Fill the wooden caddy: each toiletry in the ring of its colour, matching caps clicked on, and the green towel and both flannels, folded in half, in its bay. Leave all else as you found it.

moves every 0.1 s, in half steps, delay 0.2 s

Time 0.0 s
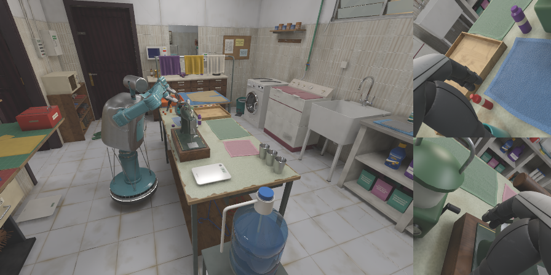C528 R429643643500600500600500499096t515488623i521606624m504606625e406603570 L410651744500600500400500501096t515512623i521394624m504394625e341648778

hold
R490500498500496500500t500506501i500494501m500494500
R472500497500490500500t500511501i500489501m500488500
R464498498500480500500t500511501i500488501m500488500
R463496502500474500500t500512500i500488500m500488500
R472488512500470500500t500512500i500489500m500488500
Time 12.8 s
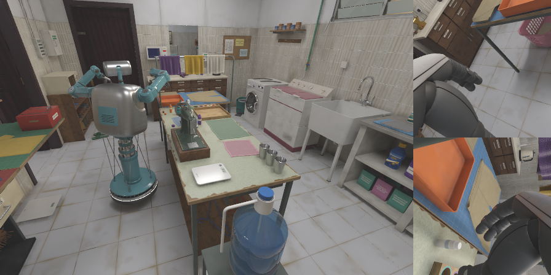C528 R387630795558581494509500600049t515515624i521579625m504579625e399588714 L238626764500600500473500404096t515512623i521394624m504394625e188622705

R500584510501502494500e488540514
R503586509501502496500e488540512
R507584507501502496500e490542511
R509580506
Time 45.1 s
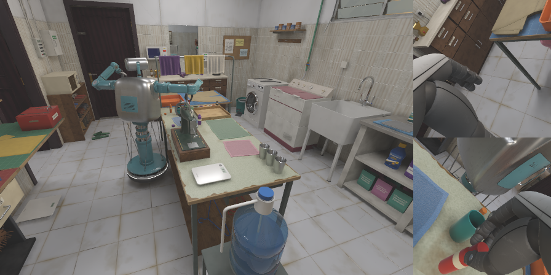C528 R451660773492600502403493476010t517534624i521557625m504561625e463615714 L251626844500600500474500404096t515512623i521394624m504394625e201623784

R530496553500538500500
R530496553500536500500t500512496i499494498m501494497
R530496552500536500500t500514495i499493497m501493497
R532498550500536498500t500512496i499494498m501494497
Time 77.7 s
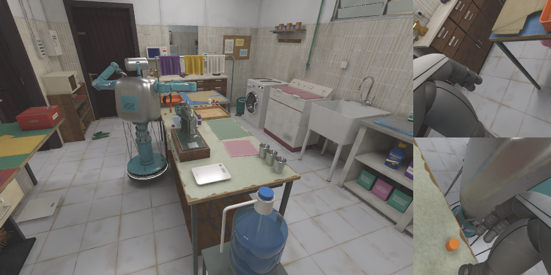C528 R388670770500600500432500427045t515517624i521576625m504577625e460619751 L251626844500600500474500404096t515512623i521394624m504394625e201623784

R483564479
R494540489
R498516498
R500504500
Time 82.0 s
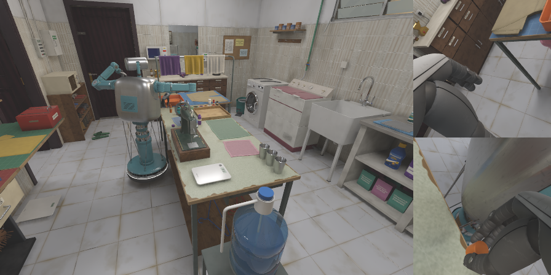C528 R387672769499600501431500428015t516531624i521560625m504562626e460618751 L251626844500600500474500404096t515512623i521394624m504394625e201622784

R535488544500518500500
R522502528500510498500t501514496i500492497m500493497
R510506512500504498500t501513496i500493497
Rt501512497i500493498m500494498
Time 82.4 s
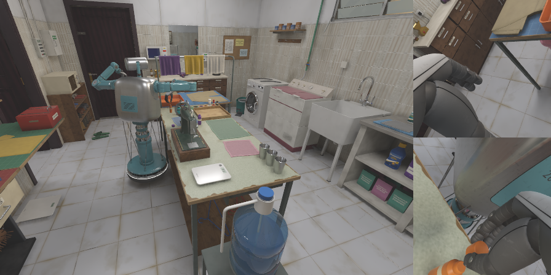C528 R395666780499600500422499437015t516531624i521560625m504562626e461616748 L251626844500600500474500404096t515512623i521394624m504394625e201622784

R500500500
hold
hold
hold
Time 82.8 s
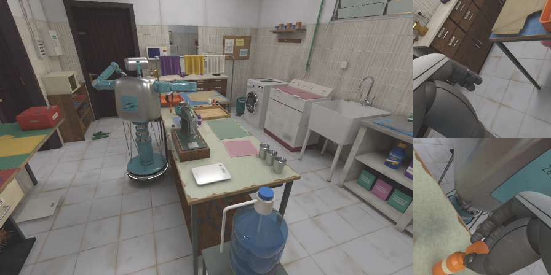C528 R396667781500600500421500438015t516531624i522560625m503562626e461616748 L251626844500600500474500404096t515512623i521394624m504394625e201622784

R500502500500500502500
R500508502499500504500
R502512502499500506500
R500512500
R500510500
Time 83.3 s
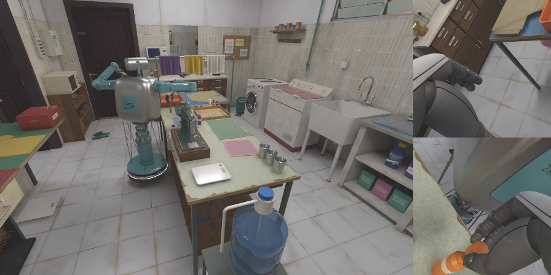C528 R396668781498600500421498438015t516531625i522560625m503562626e461617748 L251626844500600500474500404096t515512623i521394624m504394625e201622784

R500512500
R500512500
R500510500
R500510500
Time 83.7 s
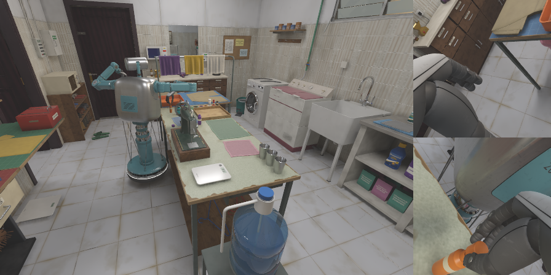C528 R396670781497600499421497438015t516531625i522560625m503562626e461618748 L251626844500600500474500404096t515512623i521394624m504394625e201622784

R500510500
R500510500
R500510500
R500512500
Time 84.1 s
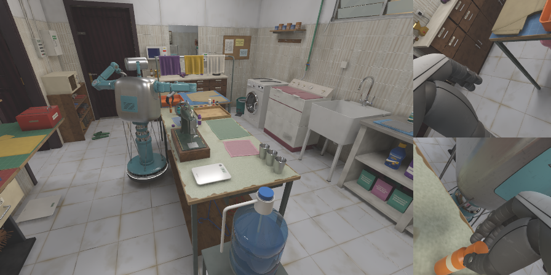C528 R396672781497600499421497438015t516531625i522560625m503562626e461619748 L251626844500600500474500404096t515512623i521394624m504394625e201622784

R500512500
R500510500
R500500500t500513496i499493497
Rt501514496m501493497
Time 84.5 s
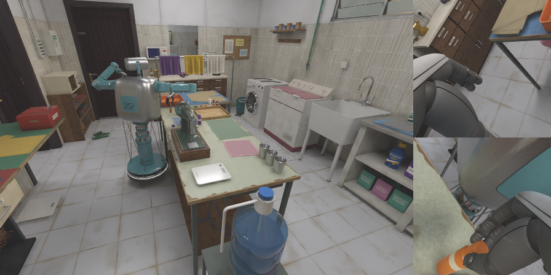C528 R396674781497600499421497438015t516531625i522559625m503562626e461620748 L251626844500600500474500404096t515512623i521394624m504394625e201622784

hold
hold
hold
hold
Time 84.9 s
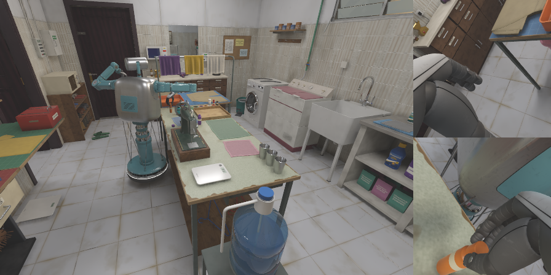C528 R396674781497600500421497438014t516531624i521559625m504562625e461620748 L251626844500600500474500404096t515512623i521394624m504394625e201622784

hold
R500502500i499492498
R500504500t500515495
R500506500
R500508500t501517494i499491496
Rt501519494i499489496m501492497
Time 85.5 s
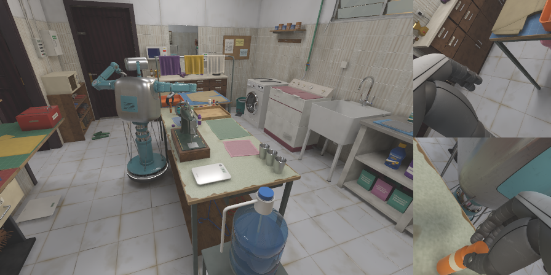C528 R396674781497600500421497438014t516531624i521559625m504562625e461620748 L251626844500600500474500404096t515512623i521394624m504394625e201622784

R502510500t501521493i499488495m501491496
R502512500i499489496
R500512500t501520493
R500512502
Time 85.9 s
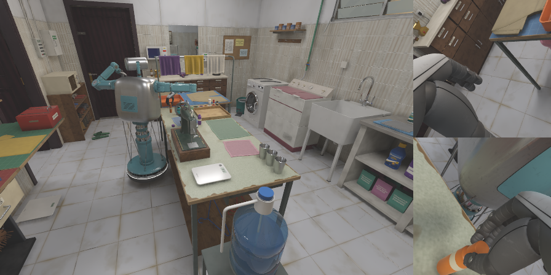C528 R396675781497600500421497438014t516532624i521559625m504562625e461620748 L251626844500600500474500404096t515512623i521394624m504394625e201622784

R500514502
R502514500
R502516500
R502518502
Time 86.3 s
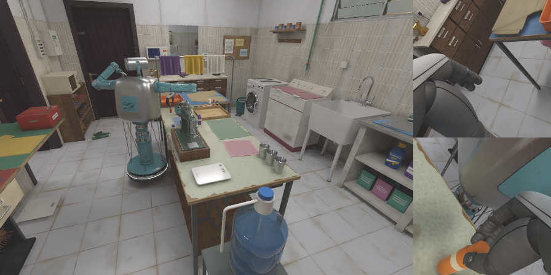C528 R396675781496600500421497438013t517532624i521558625m504561624e461620748 L251626844500600500474500404096t515512623i521394624m504394625e201622784

R502500502i500489496m500493498
hold
hold
hold
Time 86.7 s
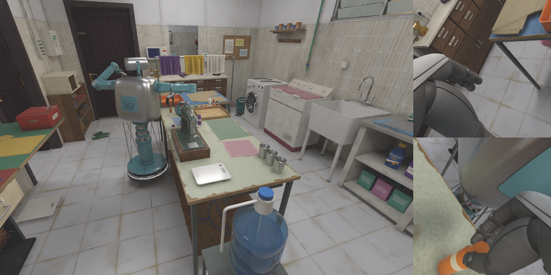C528 R396675782497600500421497438013t517532624i521558624m504561625e461620748 L251626844500600500474500404096t515512623i521394624m504394625e201623784

hold
hold
R500484500
R502462502500502500500
R508438511500508500500t500516495i499492497
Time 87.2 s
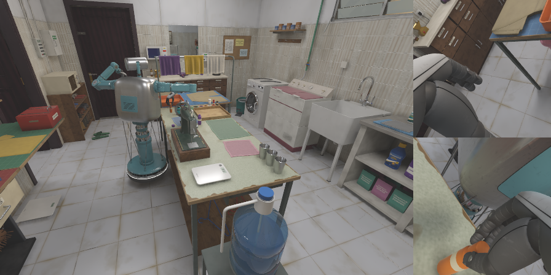C528 R396675781497600499421497438013t517532624i522558624m504562625e461620748 L251626844500600500474500404096t515512623i521394624m504394625e201622784

R519428521500516500500t500512497i499495499m501494498
R535442532500524500500
R546464540500532500500i499494498
R552480541500536500500
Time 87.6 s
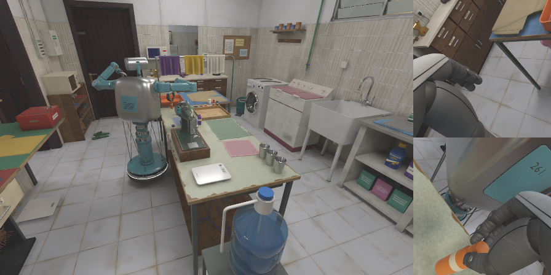C528 R399662785497600500416497445014t517532624i521558625m504562625e462616746 L251626844500600500474500404096t515512623i521394624m504394625e201622784

R557490538500536500500
R559494534500534500500
R560496532500534500500t501513496
R560496532500536500500
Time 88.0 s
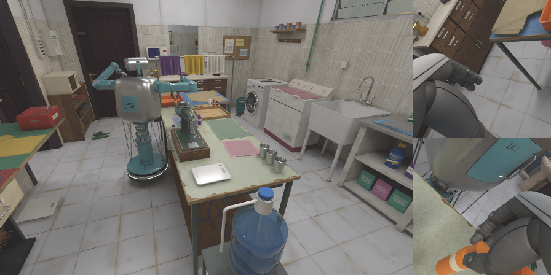C528 R411658793496600501405497469014t517531624i521558625m504562625e463615741 L251626844500600500474500404096t515512623i521394624m504394625e201622784

R560496530500536498500
R562496528500536498500e503492482
R562496528500536500500e502492486
R563498526502534500500e501496482
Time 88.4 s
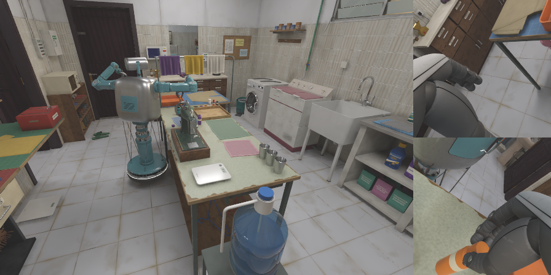C528 R424657799497600501400497495014t517531624i521558625m504562625e464615736 L251626844500600500474500404096t515512623i521394624m504394625e201622784

R561500524502534498500
R559500522500536498500m500493497
R560500520500536500500
R558500518500536500500
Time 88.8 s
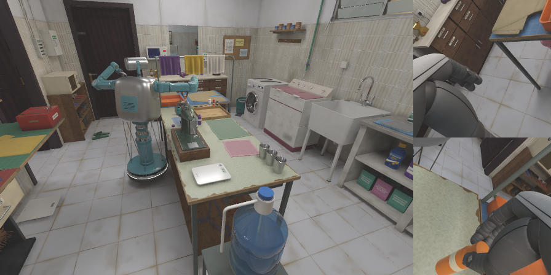C528 R439657805497600502403497524014t517531624i521558625m504562625e464614732 L251626844500600500474500404096t515512623i521394624m504394625e201622784

R554500515500534498500
R548498514500534498500
R546500514500536500500
R547500512500536500500
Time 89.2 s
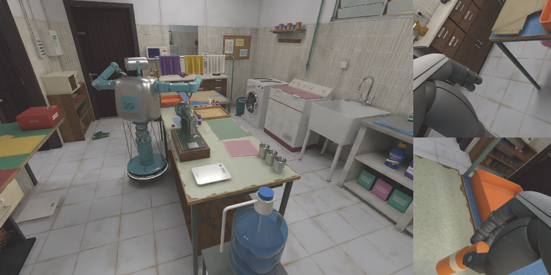C528 R450657809498600503411497546014t517531624i521558625m504562625e464614730 L251626844500600500474500404096t515512623i521394624m504394625e201622784

R545500511500534498500
R543500511500536498500
R543502509500536500500
R543502509502536500500
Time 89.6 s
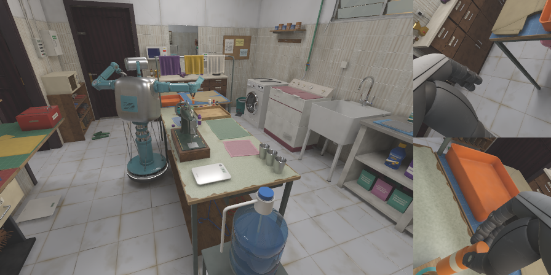C528 R460657811499600503426497567014t517531624i521558625m504562625e464614728 L251626844500600500474500404096t515512623i521394624m504394625e201622784

R543500509502534498500
R545500509500534498500
R547500510500536500500
R547500510500536500500
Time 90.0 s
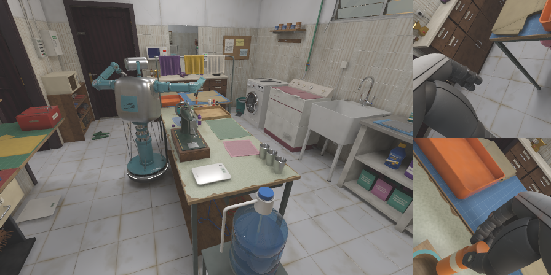C528 R469657813500600504446497584014t518531624i521558625m504562625e464614725 L251626844500600500474500404096t515512623i521394624m504394625e201622784

R549500510500536500500
R553502511500536498500
R557506511500534498500
R559514512500534500500t501512496
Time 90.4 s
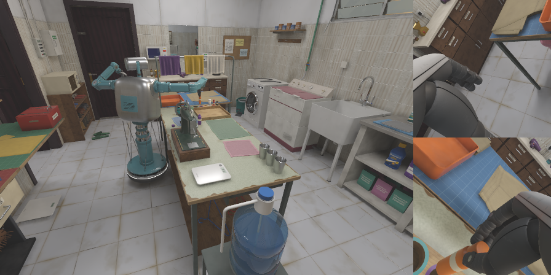C528 R480657815500600503471497596014t518531624i521558625m504562625e464614725 L251626844500600500474500404096t515512623i521394624m504394625e201622784

R559520512500534500500t501513496m501493497
R545520507500526498500t501515495i499492497m501492497
R530514505500516498500t501517495i499491497
R514506502500508498500t501515495i499492497
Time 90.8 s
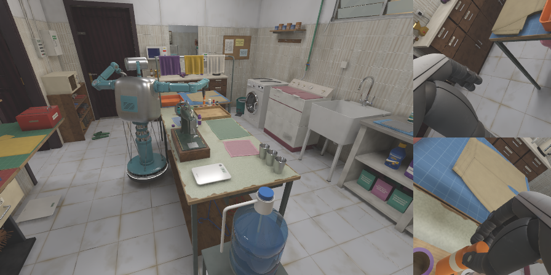C528 R492660817501600503496497600013t518531624i521558625m504561625e464614728 L251626844500600500474500404096t515512623i521394624m504394625e201622784

Rt500512496i500494498m500493497
hold
hold
hold
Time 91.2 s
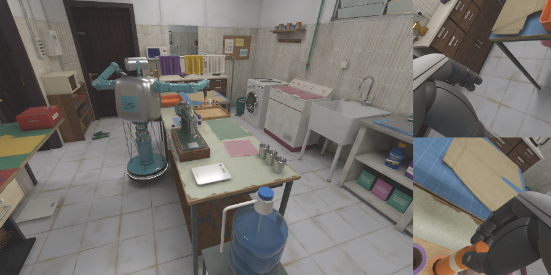C528 R495662818502600503501497600013t518531624i521558625m504561625e464615729 L251626844500600500474500404096t515512623i521394624m504394625e201622784

hold
R498502500504500499500
R496506499509500497500
R496510497509500497500
R498512498
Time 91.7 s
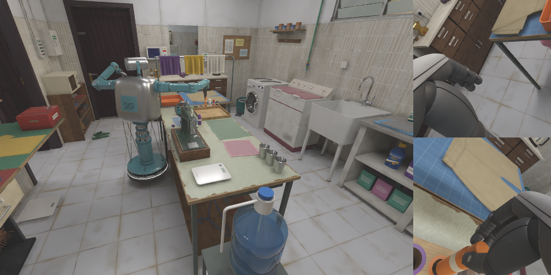C528 R495662818503600504501496600013t518531624i521558625m504561625e464615728 L251626844500600500474500404096t515512623i521394624m504394625e201622784

R500512500
R500512500
R500512500
R500512500
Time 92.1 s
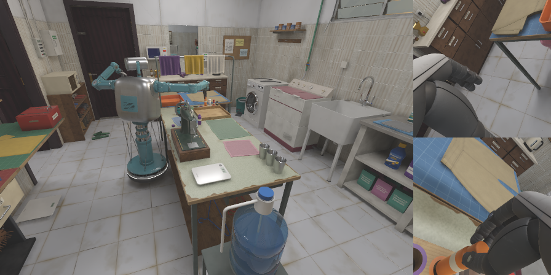C528 R494664818504600508501492600013t518531624i521558625m504561625e464615726 L251626844500600500474500404096t515512623i521394624m504394625e201622784

R500510500
R500510500
R500512500
R500512500
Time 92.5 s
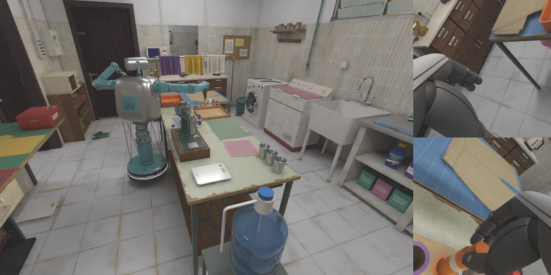C528 R494667818504600508501492600013t518531624i521558625m504561625e464616726 L251626844500600500474500404096t515512623i521394624m504394625e201622784

R500510500
R500510500t499512497
R500512500
R500512500
